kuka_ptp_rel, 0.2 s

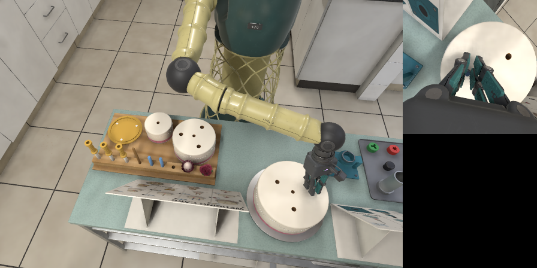R joints 84 4 89 80 -110 -77 52, 798 270 142, 27 13 -95, 44 -90 0, 12. Torso joints 675. Camera 1182 -50 991, -53 -10 -84, -18 98 -1

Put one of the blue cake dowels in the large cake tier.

PTP_REL {A1 -0.07, A2 0.04, A3 -0.22, A4 0.05, A5 -0.06, A6 0.23, A7 0.09}
GRIP(0.0)
